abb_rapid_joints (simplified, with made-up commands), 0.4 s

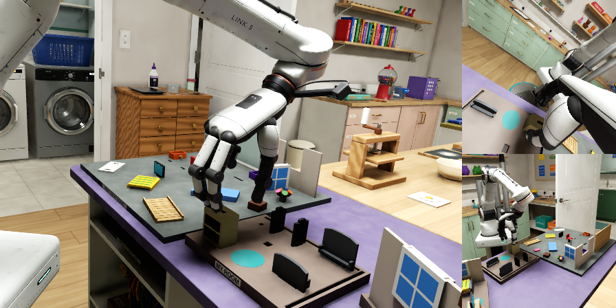R joints -26 29 81 -59 139 119, 500 170 124, -2 -2 -100, -82 -57 3, 74, tips 21 19 176, 34 114 178, 9 114 178, -14 57 94, -31 55 85. Torso joints 403. Base. Camera 473 -488 378, 2 97 -26, 100 1 10
MoveAbsJ [-26.3,28.9,81.0,-58.9,138.9,118.6], v10, fine, tool0;
g_MoveTo 73.7;
Set_thumb [21.1,18.9,176.3];
Set_index [33.7,113.7,177.9];
Set_middle [9.1,114.1,177.8];
Set_ring [-14.0,57.2,93.9];
Set_little [-30.6,55.1,85.0];
Set_torso [403.3];
Set_base [0.0,0.0,0.0];

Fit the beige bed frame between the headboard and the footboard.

MoveAbsJ [-34.6,24.9,87.9,-46.3,133.0,134.5], v300, fine, tool0;
g_MoveTo 73.9;
Set_thumb [20.9,18.5,176.3];
Set_index [33.7,113.9,177.9];
Set_middle [9.1,113.8,177.9];
Set_ring [-14.0,57.3,94.0];
Set_little [-30.3,55.1,85.1];
Set_base [0.0,0.1,0.0];
